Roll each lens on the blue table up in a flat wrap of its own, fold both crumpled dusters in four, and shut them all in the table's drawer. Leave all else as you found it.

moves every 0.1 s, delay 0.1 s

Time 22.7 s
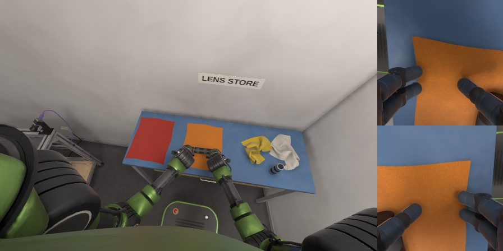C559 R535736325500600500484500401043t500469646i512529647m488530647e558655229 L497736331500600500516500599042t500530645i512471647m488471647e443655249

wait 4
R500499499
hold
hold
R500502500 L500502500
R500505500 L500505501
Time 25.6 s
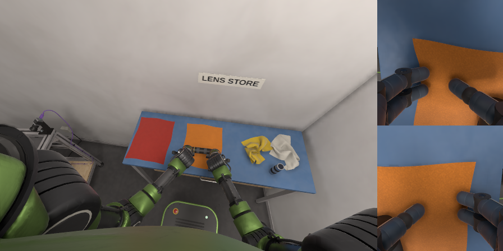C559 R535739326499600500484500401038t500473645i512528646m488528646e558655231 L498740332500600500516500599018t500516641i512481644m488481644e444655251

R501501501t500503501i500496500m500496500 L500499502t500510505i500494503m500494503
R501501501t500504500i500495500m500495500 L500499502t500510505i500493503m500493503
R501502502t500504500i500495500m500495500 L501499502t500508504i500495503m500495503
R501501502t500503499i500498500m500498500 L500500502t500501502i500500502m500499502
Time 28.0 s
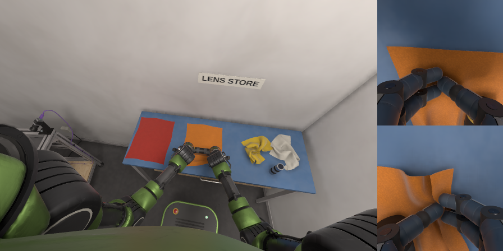C559 R536740330500600500484500401000t500495643i512507645m488507645e557655235 L498739337500600500516500599000t500505645i512494646m488496647e446655254

Lt500496500i500505500
Lt500493496i500506497m500506497
Lt500486493i500511495m500511495
Lt500481489i500515492m500515492
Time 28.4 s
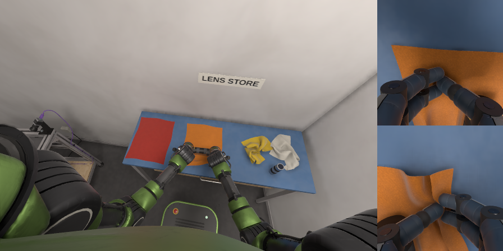C559 R536740330500600500484500401000t500495643i512507645m488507645e557655235 L498739337500600500516500599000t500504646i512497647m488497647e446655254

Lt500482490i500514493
hold
Lt500484491
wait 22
L500496499
L500492499i500513494
L500488499t500490495i500508496m500508496
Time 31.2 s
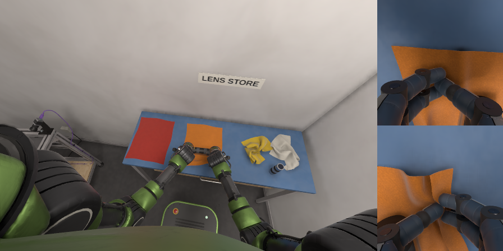C559 R536740330500600500484500401000t500495643i512507645m488507645e557655235 L498739336500600500516500599000t500502645i512498646m488498646e446655254

L500487499t500499498i500501498m500501498
L499489498t500512501i500489500m500489500
L499492497t500505501i500496500m500496500
L499495496t500512501i500489501m500489501
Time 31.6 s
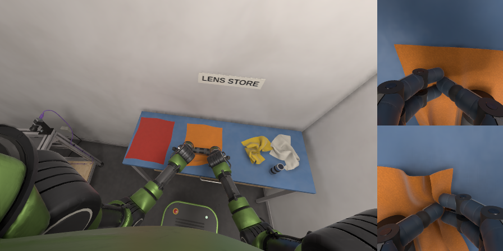C559 R536740330500600500484500401000t500495643i512507645m488507645e557655234 L498735336500600500516500599000t500507645i512494646m488494646e446655253

L499498495t500505500i500496500m500495500
L500499495t500510500i500490500m500489500
L500500495t500503500i500496500m500496500
L500499495t500508500i500491500m500491500
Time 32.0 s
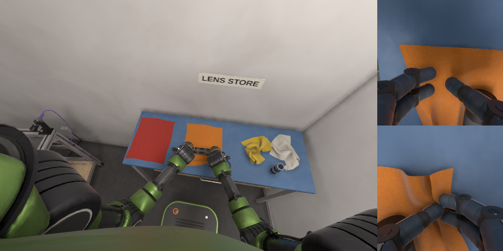C559 R536740330500600500484500401000t500495643i512507645m488507645e557655234 L498735335500600500516500599014t500516645i512485646m488485646e445655252

L499500495t500504500i500496500m500496500
L499499495t500508500i500492500m500492500
L499500495t500504500i500496500m500496500
L499500495t500506500i500493500m500494500
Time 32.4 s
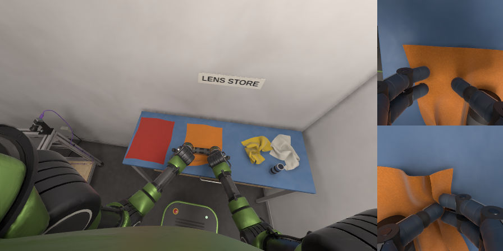C559 R536740330500600500484500401000t500495643i512507645m488507645e557655234 L498735334500600500516500599028t500523646i512478646m488478646e444655251

L499500495i500496500
L499500495t500506500i500494500m500494500
L500499496
L500499497
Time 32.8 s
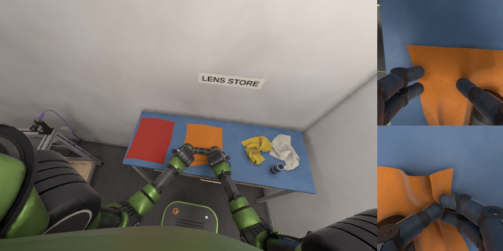C559 R536740330500600500484500401000t500495643i512507645m488507645e557655235 L498735333500600500516500599040t500529646i512472646m488472647e443655250

L500499498
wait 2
L500501500
L500503501
L500505502
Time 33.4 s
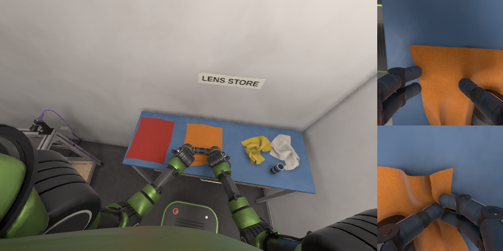C559 R536740330500600500484500401000t500495643i512507645m488507645e557655235 L498735332500600500516500599043t500531646i512470646m488470647e443655250

L500508502
L500509502
L500510501
L500508500
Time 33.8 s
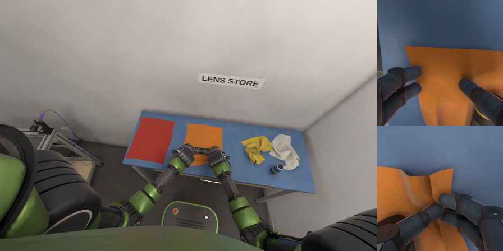C559 R536740330500600500484500401000t500495643i512507645m488507645e557655235 L498737333500600500516500599043t500531646i512470646m488470647e444655251

L500506500
L500504499
L500502499
hold
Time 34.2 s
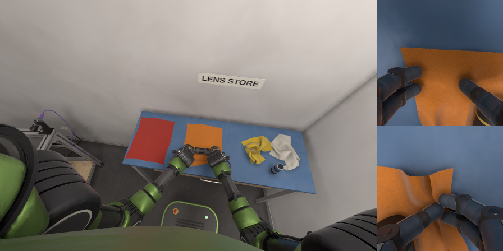C559 R536740330500600500484500401000t500495643i512507645m488507645e557655235 L498739333500600500516500599044t500531646i512470646m488470646e445655252

hold
L500501500t500497499i500502500m500502500
Lt500492498i500505499m500505499
L500501501t500486496i500510498m500510498
Lt500484495i500513497m500513497
L500500501t500486496i500512498m500512498
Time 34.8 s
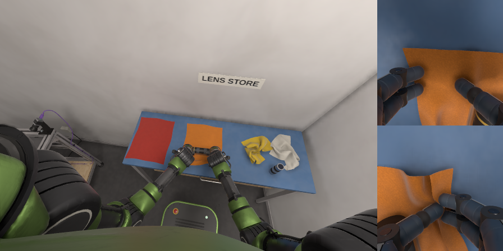C559 R536740330500600500484500401000t500495643i512507645m488507645e557655235 L498739334500600500516500599032t500524644i512474645m488475645e445655252

L501500501t500494499i500507499m500507499
L501499501t500511505i500494503m500494503
L501499501t500511505i500493503m500493503
L500499501t500509504
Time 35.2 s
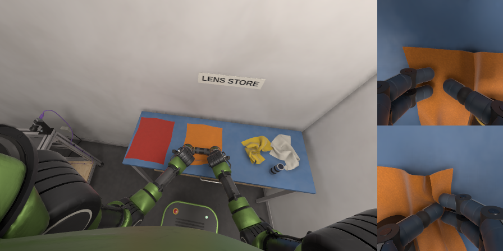C559 R536740330500600500484500401000t500495643i512507645m488507645e557655234 L498740334500600500516500599013t500514642i512484644m488484644e445655252

L500500501t500502501i500498501m500498501
Lt500497499i500502500m500502500
L500501501t500492498i500506499m500505499
Lt500487495i500510497m500510497
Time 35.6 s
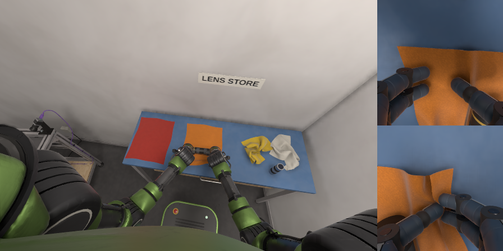C559 R536740330500600500484500401000t500495643i512507645m488507645e557655235 L498739335500600500516500599023t500520645i512480646m488480646e445655253

L500500501t500486495i500511497m500511497
Lt500506503i500497502m500497502
Li500493503
Lt500511504
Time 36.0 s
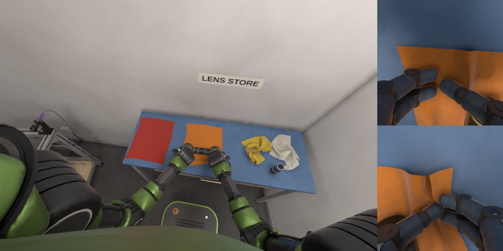C559 R536740330500600500484500401000t500495643i512507645m488507645e557655235 L498740335500600500516500599004t500509641i512489644m488489644e446655253

Li500495501m500496501
Lm500496501
Lt500502501i500497501
L500500499i500497501m500496501
L500499499t500502501i500496501m500496501
L500498499m500496501
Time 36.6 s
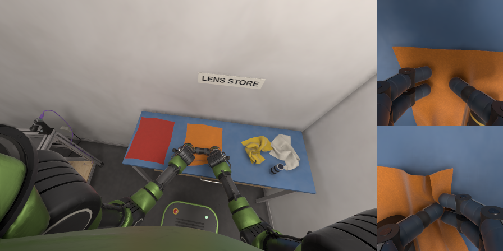C559 R536740330500600500484500401000t500495643i512507645m488507645e557655235 L498739335500600500516500599021t500520645i512481646m488482647e446655253

L499496499t500505500i500495500m500494500
L499494497i500496500
L498493495i500498500
L498494492t500501500m500500499
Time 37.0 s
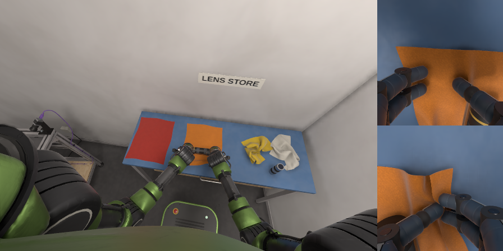C559 R536740330500600500484500401000t500495643i512507645m488507645e556655234 L498738335500600500516500599030t500524646i512477647m488476647e445655253

L498496489t500501500i500499500m500500499
L498498487m500500501
L498499485t500502500m500499501
L497500485i500499500
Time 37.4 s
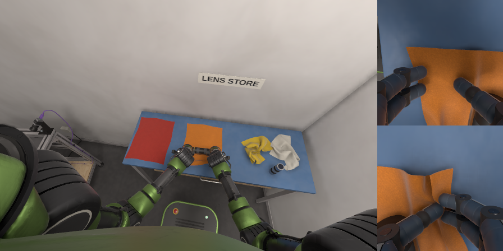C559 R536740330500600500484500401000t500495643i512507645m488507645e557655235 L497737332500600500516500599032t500525646i512476647m488476647e444655250

L498501486t500501500
L498504488
L498507490
L499507493
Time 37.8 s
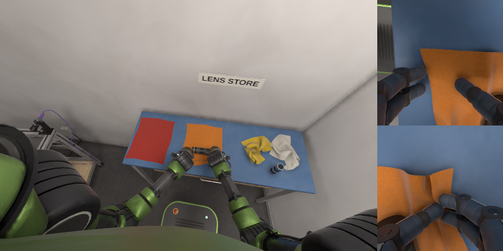C559 R536740330500600500484500401000t500495643i512507645m488507645e557655235 L497738328500600500516500599034t500526646i512475647m488475647e441655248

L499507496
hold
hold
L500502499m500499500
hold
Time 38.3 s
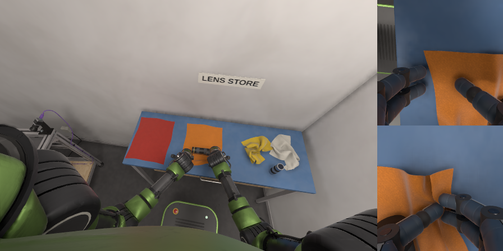C559 R536740330500600500484500401000t500495643i512507645m488507645e557655235 L497739327500600500516500599034t500526646i512475647m488476647e441655248

hold
L500502500t500497499i500502499m500502499
L500502501t500492498i500506499m500506499
L500502502t500486495i500511497m500511497
L500501502t500484495i500513497m500513497
L501501503t500487496i500511497m500511497
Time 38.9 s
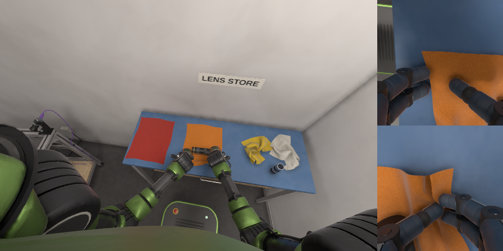C559 R536740330500600500484500401000t500495643i512507645m488507645e557655235 L497740327500600500516500599017t500516642i512482645m488482645e441655248

Lt500491498i500508498m500508498
L501499502t500494499i500507499m500506499
L500499502t500509505i500494503m500494503
L500499502t500505504i500497503m500497503
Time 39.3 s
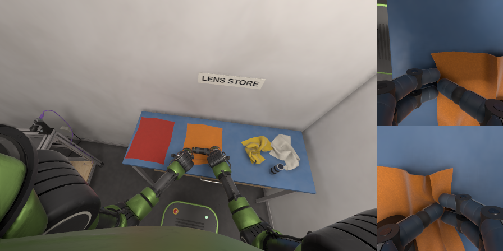C559 R536740330500600500484500401000t500495643i512507645m488507645e557655235 L497740328500600500516500599000t500507641i512491643m488491643e442655249

L500500503t500510504i500493503m500493503
L500500502t500502502i500500501m500499501
L500501502t500497499i500504499m500504499
L500501502t500490496i500509497m500509497
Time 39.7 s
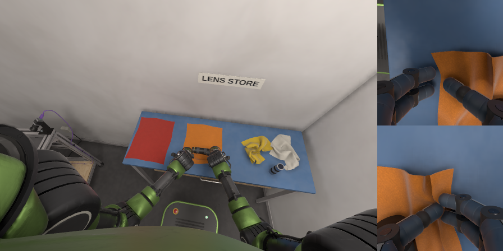C559 R536740330500600500484500401000t500495643i512507645m488507645e557655235 L497740330500600500516500599007t500511644i512487646m488487646e442655249

L500501503i500509497
L501500503t500492496i500508497m500507497
L501499503t500493497i500506498m500506498
hold
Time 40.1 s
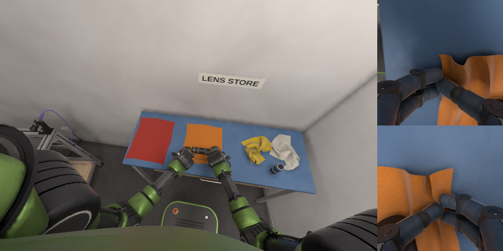C559 R536740330500600500484500401000t500495643i512507645m488507645e557655235 L497740330500600500516500599000t500504640i512495643m488493643e443655250

L500500502i500505498m500506498
Lt500494498i500506498m500506498
L500500501m500507498
hold
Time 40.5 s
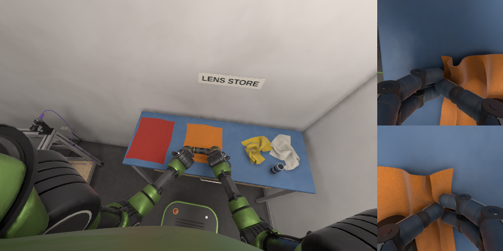C559 R536740330500600500484500401000t500495643i512507645m488507645e557655235 L497740331500600500516500599000t500503641i512495644m488494644e443655250

Lt500493498i500506498m500506498
Lt500493497m500506497
Lt500504505i500499503m500499503
Lt500504505
Lt500502503i500501502m500501502
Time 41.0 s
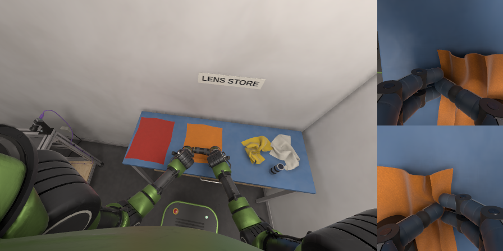C559 R536740330500600500484500401000t500495643i512507645m488507645e557655235 L497740331500600500516500599000t500504643i512495645m488495645e444655250

Lt500498501i500503501m500503501
Lt500497501i500505500m500505500
Lt500498499i500502499m500502499
L500500500t500491495i500508496m500508496
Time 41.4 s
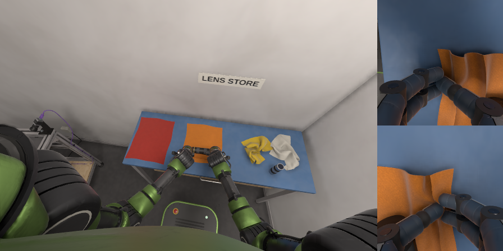C559 R536740330500600500484500401000t500495643i512507645m488507645e557655235 L498739332500600500516500599000t500504646i512496647m488496647e444655251

Lt500484491i500514493m500513493
Lt500483491i500515493m500515493
hold
hold
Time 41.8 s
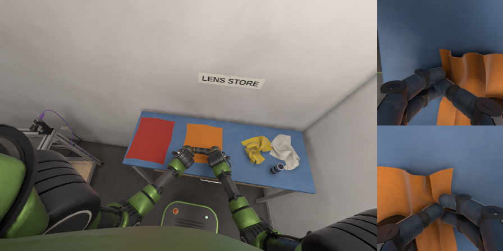C559 R536740330500600500484500401000t500495643i512507645m488507645e557655235 L498739332500600500516500599000t500501644i512497646m488497646e444655250

hold
L500498498
L500496498
L499494498
L499492498
L499491499t500491495i500508496m500508496
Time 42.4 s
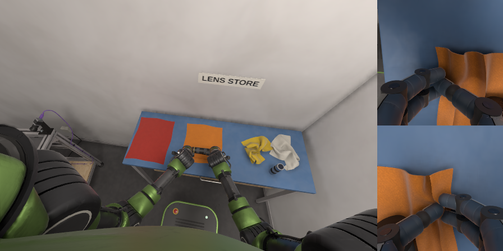C559 R536740330500600500484500401000t500495643i512507645m488507645e557655235 L497739331500600500516500599000t500501644i512498646m488498646e443655250

L500490499t500500499i500501498m500501498
L500490500t500511501i500491500m500491500
L500490501t500507501i500496500m500496500
L500491502t500512502i500490501m500490501
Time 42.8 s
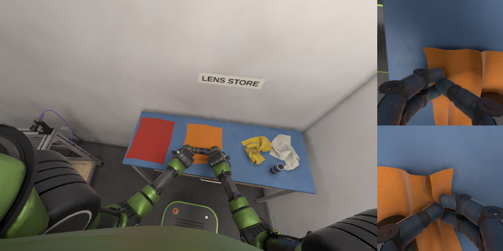C559 R536740330500600500484500401000t500495643i512507645m488507645e557655235 L497736331500600500516500599000t500504644i512495646m488495646e443655249

L501491504t500505501i500495501m500495501
L501492505t500509500i500491500m500491500
L501494506t500503500i500497500m500497500
L501495507t500509500i500491500m500491500
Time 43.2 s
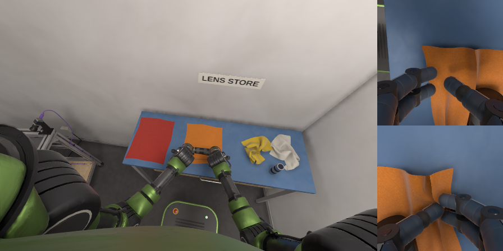C559 R536740330500600500484500401000t500495643i512507645m488507645e557655235 L498733332500600500516500599010t500514646i512487647m488487647e443655249

L502496508t500504500i500496500m500496500
L502497507t500507500i500493500m500493500
L501499505t500504500
hold
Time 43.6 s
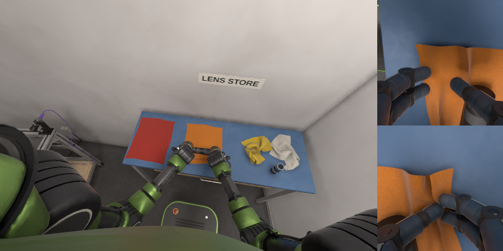C559 R536740330500600500484500401000t500495643i512507645m488507645e557655235 L498732335500600500516500599026t500522646i512479647m488479647e444655251

hold
L500499500
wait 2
L500500498i500499500m500499500
L499501496t500502500i500498500m500498500
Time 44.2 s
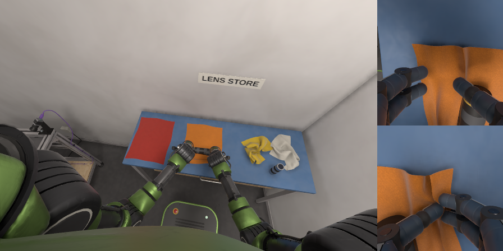C559 R536740330500600500484500401000t500495643i512507645m488507645e557655234 L498732336500600500516500599030t500524646i512477647m488477647e445655251

L499503492499500500500
L498505490t500503500i500497500m500497500
L498507489498500500500
L498508490t500503500i500497500m500497500
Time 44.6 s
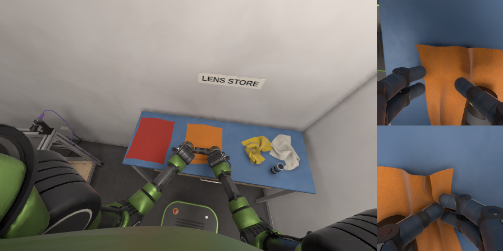C559 R536740330500600500484500401000t500495643i512507645m488507645e557655234 L498733334500600499516501599035t500527646i512475647m488475647e444655251

L499510493
L500511495499500500500
L500512497
L500512498
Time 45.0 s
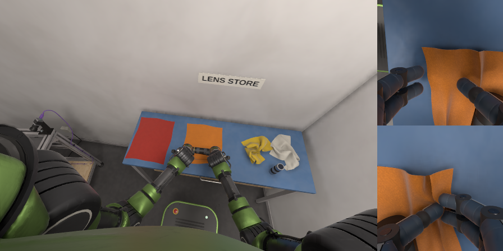C559 R536740330500600500484500401000t500495643i512507645m488507645e557655235 L497736332500600498516502599039t500529646i512472647m488472647e444655250

L500510499
L500508499
hold
hold
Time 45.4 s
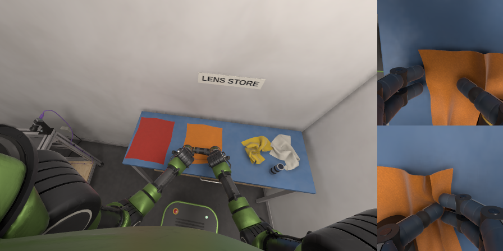C559 R536740330500600500484500401000t500495643i512507645m488507645e557655235 L498739332500600498516502599039t500528645i512472647m488472647e444655251

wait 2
L499502499t500498500i500502500m500502500
L500502500t500494499i500505499m500505499
L500502501t500499500i500502500m500502500
L500502502t500494499i500505499m500505499
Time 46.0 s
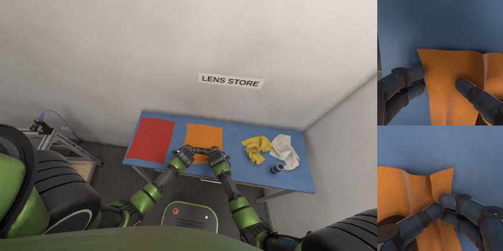C559 R536740330500600500484500401000t500495643i512507645m488507645e557655235 L498739332500600498516502599033t500525645i512475646m488475646e444655251

Lt500489497i500509498m500509498
L500501502t500484495i500514496m500514496
L500501502t500486496i500512497m500512497
L500499503t500490497i500509498m500509498
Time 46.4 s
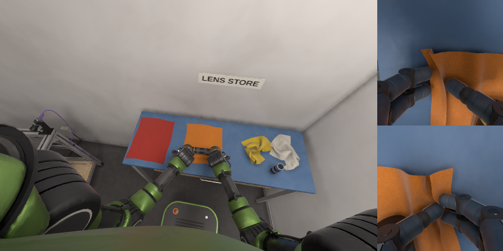C559 R536740330500600500484500401000t500495643i512507645m488507645e557655235 L498740333500600498516502599011t500513641i512485644m488485644e445655252

L500499503t500494499i500507499m500507499
L500499503t500495499i500506499m500506499
L501499503t500495499i500506499m500506499
L501500503t500494498i500507498m500506498
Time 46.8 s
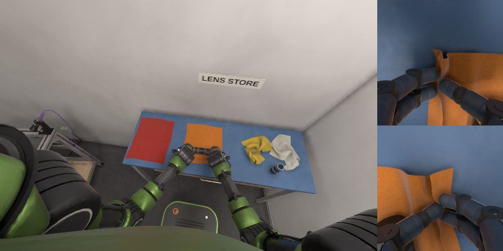C559 R536740330500600500484500401000t500495643i512507645m488507645e557655235 L498740334500600498516502599000t500507641i512491644m488491644e446655253

Lm500507498
L500500502t500493498i500507498
L500500502
L500500503t500492497m500507497
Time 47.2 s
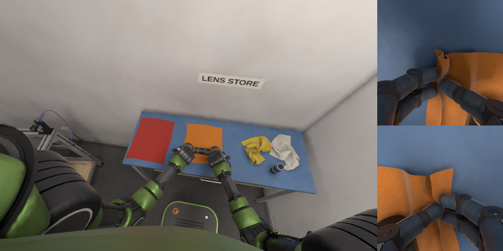C559 R536740330500600500484500401000t500495643i512507645m488507645e557655235 L498740335500600498516502599000t500507641i512491644m488491644e446655254

L500501503i500509497m500508497
L500501503
hold
Lt500492497m500509497
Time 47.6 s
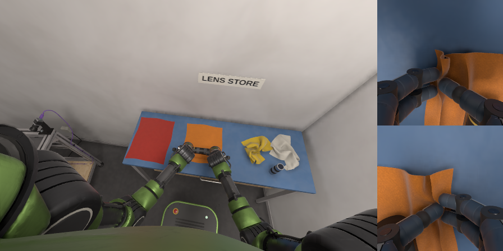C559 R536740330500600500484500401000t500495643i512507645m488507645e556655235 L498740336500600498516502599000t500507642i512491645m488491645e447655254

hold
hold
Lt500491496m500509496
Li500509497
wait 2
R500497499499500500500 L500498499500500500500
R500494500 L500495500499500500500
R500489501497500500500 L500490501498500501500
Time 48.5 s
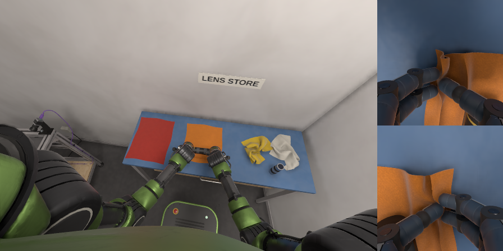C559 R536740330500600500484500401000t500495643i512507645m488507645e556655235 L498739336500600497516503599000t500507642i512491645m488491645e447655255

R500485502496500501500 L501485502497500501500t500490496i500509496m500509496
R500482504495500501500 L501482503497500501500
R501481505494500501500 L501482505496500500500
R501482507493500501500 L501483507495500501500i500510496
